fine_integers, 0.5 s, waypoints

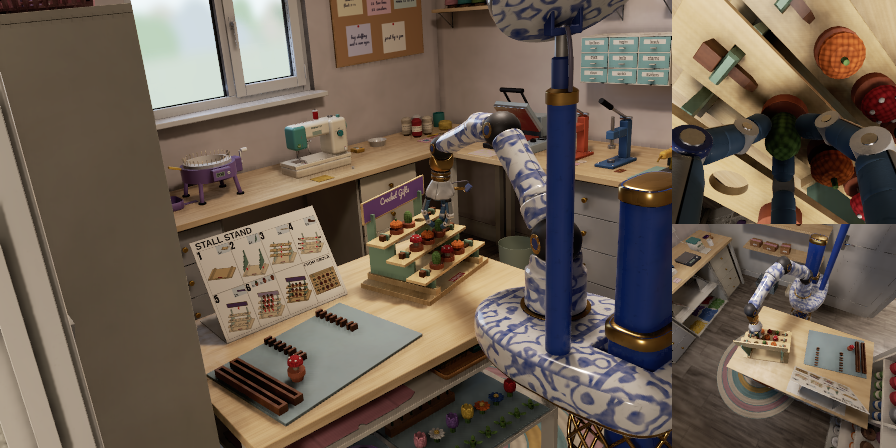R 619 -151 963, 9 3 -100, -49 87 -1, 22, tips 0 -19 146, 16 9 146, -17 9 146. Base. Camera -786 1147 1661, 79 -51 -33, -57 -82 -10
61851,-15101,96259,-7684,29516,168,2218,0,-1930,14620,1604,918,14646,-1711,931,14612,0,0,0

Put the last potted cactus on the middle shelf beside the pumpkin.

61870,-15128,95922,-7678,29502,153,2881,0,-2349,14663,1920,1091,14689,-2035,1089,14657,-2,-1,0
